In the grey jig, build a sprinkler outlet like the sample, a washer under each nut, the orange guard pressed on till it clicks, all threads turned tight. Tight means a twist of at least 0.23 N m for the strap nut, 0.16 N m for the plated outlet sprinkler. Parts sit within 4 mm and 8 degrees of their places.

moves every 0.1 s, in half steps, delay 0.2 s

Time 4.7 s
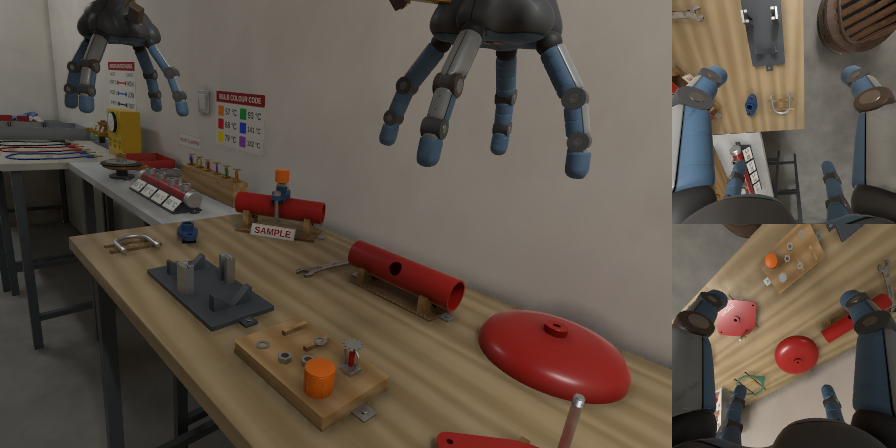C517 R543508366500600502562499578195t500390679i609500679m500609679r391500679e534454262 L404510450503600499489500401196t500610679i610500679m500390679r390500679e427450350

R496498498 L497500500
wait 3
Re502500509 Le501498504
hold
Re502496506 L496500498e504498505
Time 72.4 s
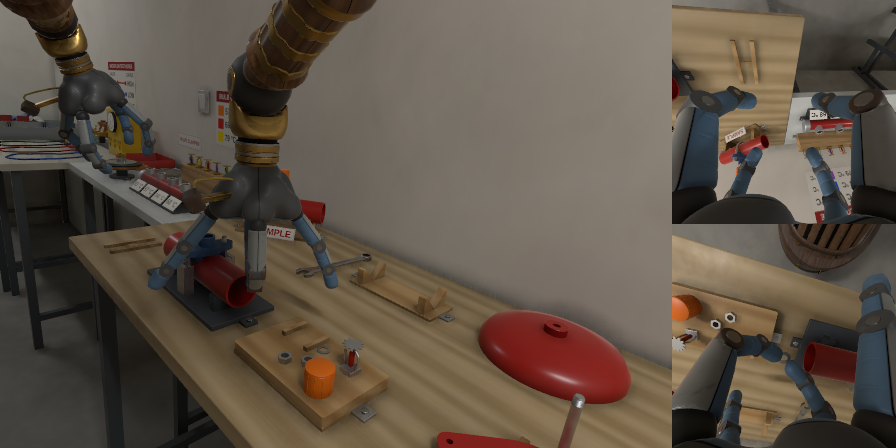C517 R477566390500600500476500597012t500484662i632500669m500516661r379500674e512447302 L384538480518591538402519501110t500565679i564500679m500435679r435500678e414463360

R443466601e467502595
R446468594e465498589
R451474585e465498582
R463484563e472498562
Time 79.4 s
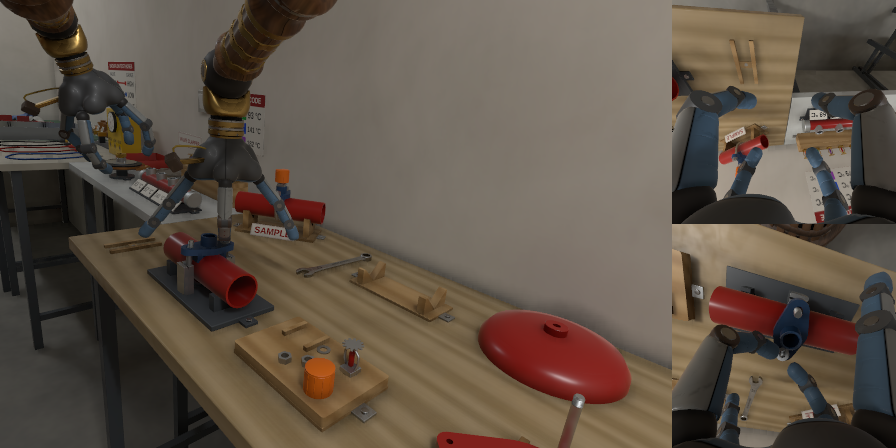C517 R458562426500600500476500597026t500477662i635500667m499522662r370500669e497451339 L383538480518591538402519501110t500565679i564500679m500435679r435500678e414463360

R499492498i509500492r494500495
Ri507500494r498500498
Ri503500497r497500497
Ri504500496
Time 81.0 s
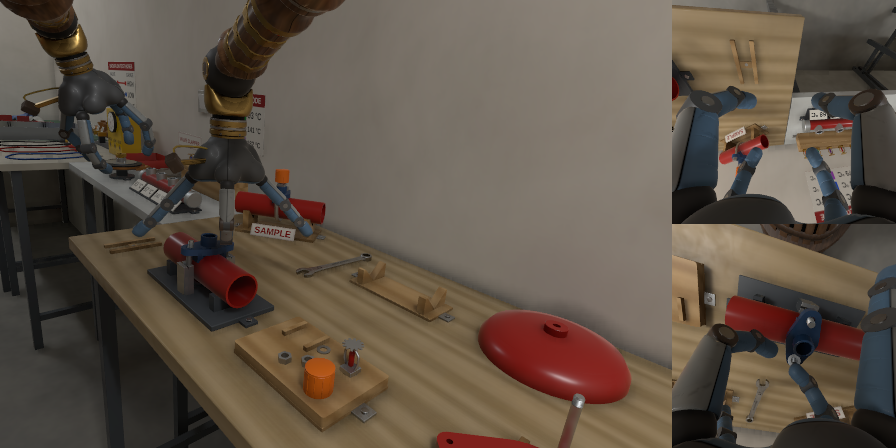C517 R460563421500600500476500597029t500475663i642500661m499524662r354500658e500451335 L384538480518591538402519501110t500565679i564500679m500435679r435500678e414463360

R501500504
R501502504
R499502506
R498498507
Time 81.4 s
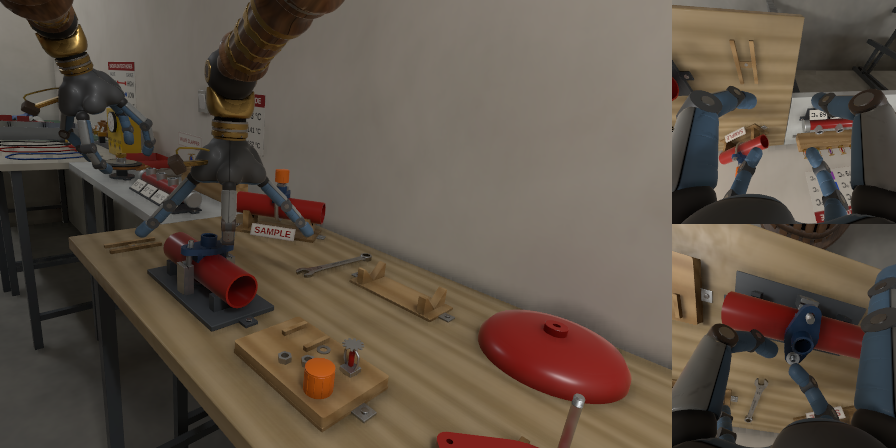C517 R460563423500600500476500597029t500475663i642500661m499524662r354500657e499451336 L383538480518591538402519501110t500565679i564500679m500435679r435500678e414463360

R495482506
R490470507
R488474507
R488486507
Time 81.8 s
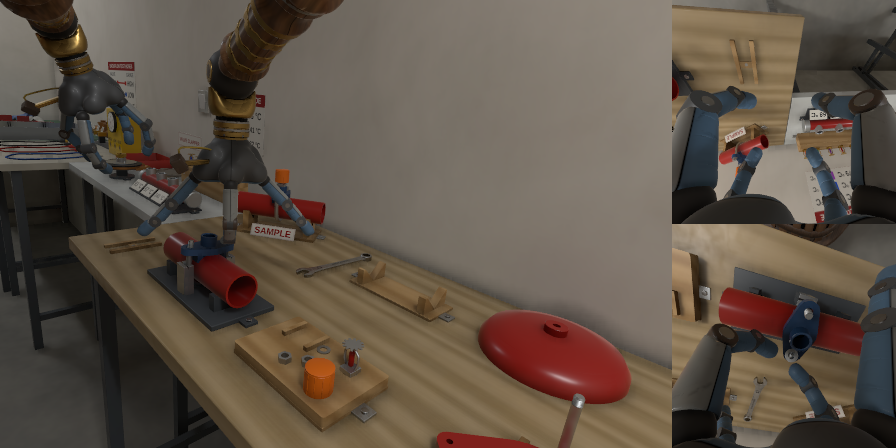C517 R460562425500600500476500597029t500475663i642500661m499524662r354500657e498451337 L384538480518591538402519501110t500565679i564500679m500435679r435500678e414463360

R491494504
R494498502
hold
hold
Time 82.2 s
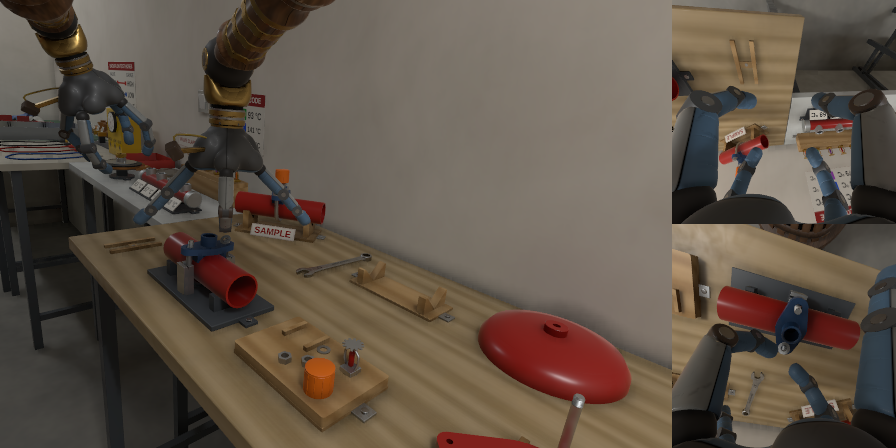C517 R458559426500600500476500597029t500475663i642500661m499524662r354500657e498450338 L383538480518591538402519501110t500565679i564500679m500435679r435500678e414463360

hold
R502506489
R504512479
R506514475e506502485
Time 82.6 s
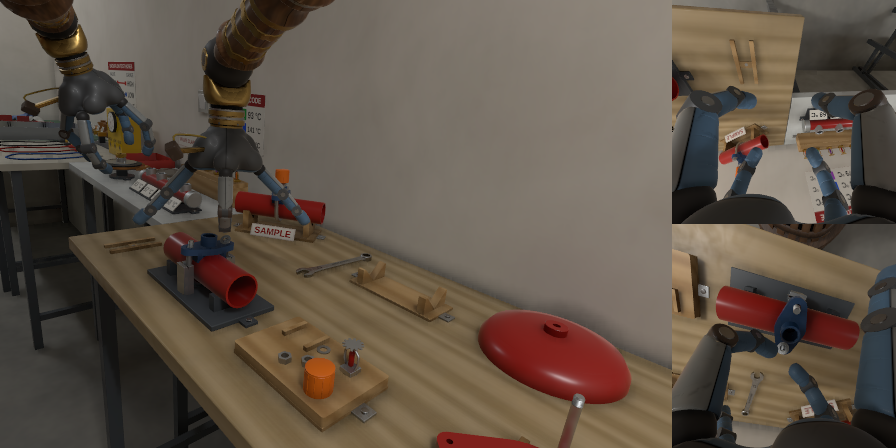C517 R458559426500600500476500597029t500475663i642500661m499524662r354500657e498450339 L383538480518591538402519501110t500565679i564500679m500435679r435500678e414463360

R505512476
R503510488
R502508499
R500506503
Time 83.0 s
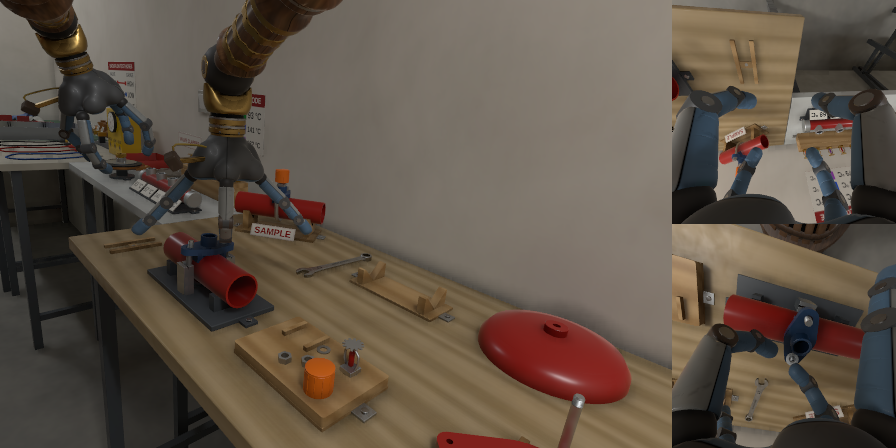C517 R459562421500600500476500597029t500475663i642500661m499524662r354500657e499450335 L384538480518591538402519501110t500565679i564500679m500435679r435500678e414463360

R498504501
R498502501
R500502503
hold
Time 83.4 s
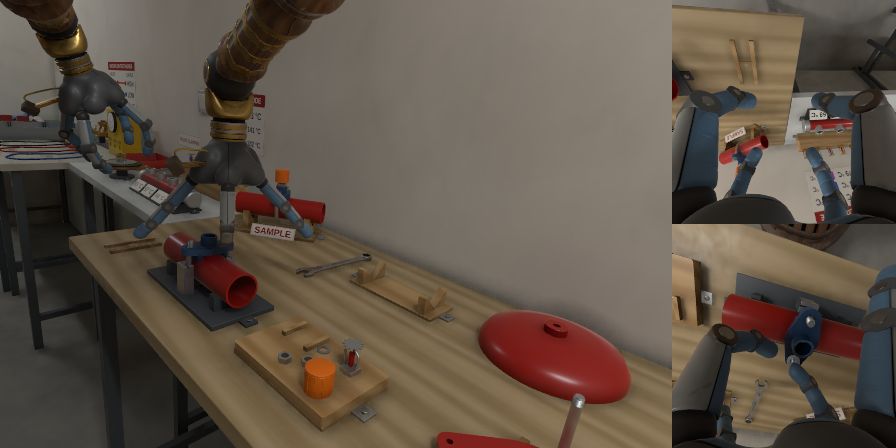C517 R460564422500600500476500597029t500475663i642500661m499524662r354500657e499451335 L383538480518591538402519501110t500565679i564500679m500435679r435500678e414463360

R501500502
R500498503
R500498503
R500500503
